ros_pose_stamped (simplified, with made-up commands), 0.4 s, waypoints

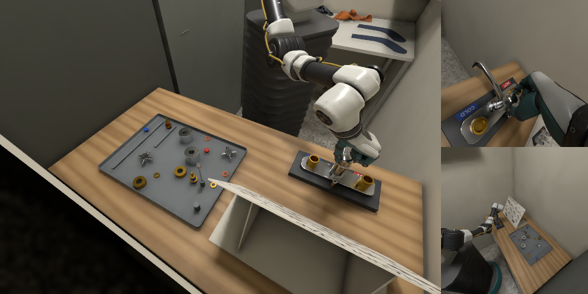R 609 -198 116, 0 1 -100, 45 89 1, 16, tips 16 26 125, 16 68 126, 6 45 69, -10 42 62, -22 41 56. Base. Camera 808 -639 589, -61 20 -76, 36 93 -4
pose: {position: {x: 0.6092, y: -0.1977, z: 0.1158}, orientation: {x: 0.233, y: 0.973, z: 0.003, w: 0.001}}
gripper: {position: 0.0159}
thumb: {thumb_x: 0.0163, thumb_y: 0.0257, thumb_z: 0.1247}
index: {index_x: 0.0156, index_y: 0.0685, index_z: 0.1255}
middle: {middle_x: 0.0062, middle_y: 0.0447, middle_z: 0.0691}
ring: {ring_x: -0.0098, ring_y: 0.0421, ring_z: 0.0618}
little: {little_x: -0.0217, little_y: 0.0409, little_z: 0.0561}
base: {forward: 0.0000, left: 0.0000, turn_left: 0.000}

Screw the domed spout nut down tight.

pose: {position: {x: 0.6091, y: -0.1978, z: 0.1162}, orientation: {x: 0.229, y: 0.973, z: -0.002, w: -0.001}}
gripper: {position: 0.0226}
thumb: {thumb_x: 0.0083, thumb_y: 0.0218, thumb_z: 0.1247}
index: {index_x: 0.0216, index_y: 0.0728, index_z: 0.1255}
middle: {middle_x: 0.0062, middle_y: 0.0447, middle_z: 0.0683}
ring: {ring_x: -0.0099, ring_y: 0.0421, ring_z: 0.0620}
little: {little_x: -0.0210, little_y: 0.0410, little_z: 0.0554}
base: {forward: 0.0000, left: -0.0001, turn_left: 0.000}
